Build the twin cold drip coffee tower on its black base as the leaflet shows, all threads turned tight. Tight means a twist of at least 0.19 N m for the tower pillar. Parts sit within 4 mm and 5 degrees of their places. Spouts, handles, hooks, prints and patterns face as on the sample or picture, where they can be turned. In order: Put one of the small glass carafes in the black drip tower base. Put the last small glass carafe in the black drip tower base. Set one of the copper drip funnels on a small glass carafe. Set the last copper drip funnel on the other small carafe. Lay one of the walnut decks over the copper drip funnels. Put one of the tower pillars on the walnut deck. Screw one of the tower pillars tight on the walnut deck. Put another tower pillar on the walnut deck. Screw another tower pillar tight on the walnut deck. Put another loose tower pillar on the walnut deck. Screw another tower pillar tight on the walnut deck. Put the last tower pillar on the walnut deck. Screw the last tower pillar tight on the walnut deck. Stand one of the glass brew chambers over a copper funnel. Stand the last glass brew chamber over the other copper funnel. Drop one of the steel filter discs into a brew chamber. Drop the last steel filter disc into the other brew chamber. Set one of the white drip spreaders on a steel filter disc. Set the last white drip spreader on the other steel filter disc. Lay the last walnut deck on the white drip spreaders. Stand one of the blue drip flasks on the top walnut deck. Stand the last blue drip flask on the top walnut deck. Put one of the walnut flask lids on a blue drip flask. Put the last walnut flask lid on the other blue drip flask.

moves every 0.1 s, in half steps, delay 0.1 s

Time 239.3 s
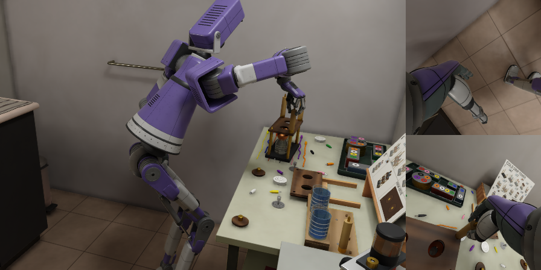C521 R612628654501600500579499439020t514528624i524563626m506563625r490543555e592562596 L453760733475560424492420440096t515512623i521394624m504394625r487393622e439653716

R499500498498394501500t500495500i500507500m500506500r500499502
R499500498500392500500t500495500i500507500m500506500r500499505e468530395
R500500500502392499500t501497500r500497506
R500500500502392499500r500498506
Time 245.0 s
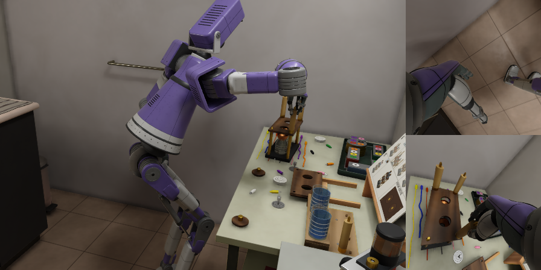C521 R612628654499600501589500547017t512531624i524563625m506563626r490543556e582574566 L453760733475560424492420440096t515512623i521394624m504394625r487393622e439653716

R502500501498612499500
R503500503498612499500e536460610
R502500501498612501500
R502500501498600501500e518476599
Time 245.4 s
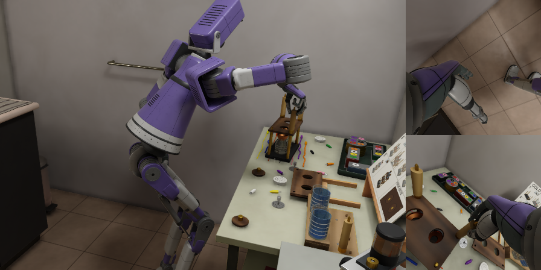C521 R612628654500600501596500471017t513531624i524563625m506562625r490543556e590567584 L453760733475560424492420440096t515512623i521394624m504394625r487393622e439652716

R502500501498578501500e506474577
R502500501498550501500t506518495i498493498
R502500501498526501500
hold
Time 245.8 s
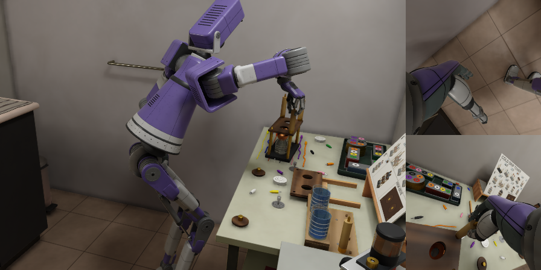C521 R612628654501600501571500430017t513530624i524563625m506562625r490543556e592562599 L453760733475560424492420440096t515512623i521394624m504394625r487393622e439653716

hold
R502500501498496501500t504514496i499495498m500494498
R502500501498490501500t501505499i500498499m500498499
R502500501498474501500t500499500i500501500m500501500
